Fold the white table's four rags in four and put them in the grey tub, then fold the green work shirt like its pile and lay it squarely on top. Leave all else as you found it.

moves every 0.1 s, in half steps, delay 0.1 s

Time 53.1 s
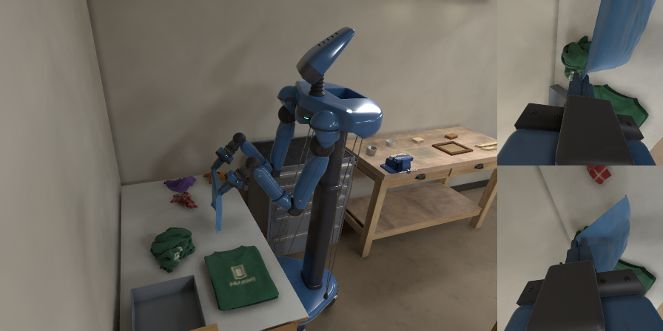C528 R456726652436573474572568515006e547741682 L471726592431572497570568523005e568740585

hold
hold
hold
hold
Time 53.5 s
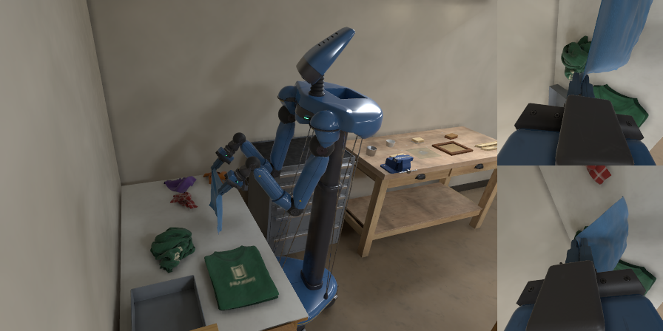C528 R456726652436573474572568515006e547741682 L471726592431572497570568523005e568740585

hold
hold
hold
hold
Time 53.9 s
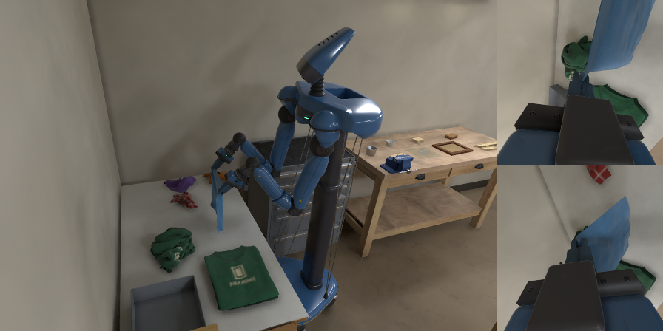C528 R456726652436573474572568515006e547741682 L471726592431572497570568523005e568740585

hold
hold
hold
hold
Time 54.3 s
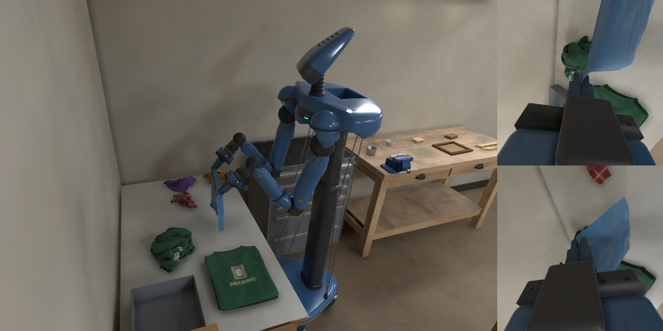C528 R456726652436573474572568515006e547741682 L471726592431572497570568523005e568740585

hold
hold
hold
hold
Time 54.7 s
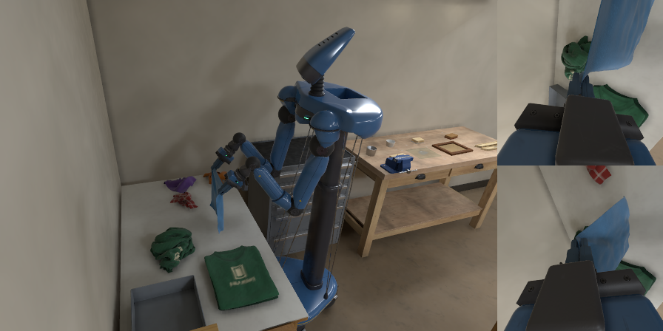C528 R456726652436573474572568515006e547741682 L471726592431572497570568523005e568740585

hold
hold
hold
hold
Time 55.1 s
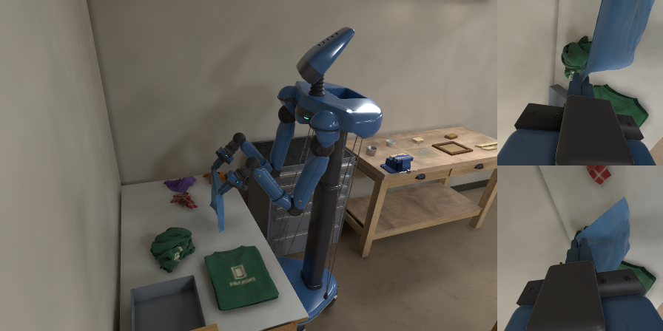C528 R456726652436573474572568515006e547741682 L471726592431572497570568523005e568740585

R471492495504500495500 L472492490489496491500
R445486489506500489500 L445486482480492484500
R439488489507502488500 L442488479477490481500
R451496491507502488500 L454496483477490481500
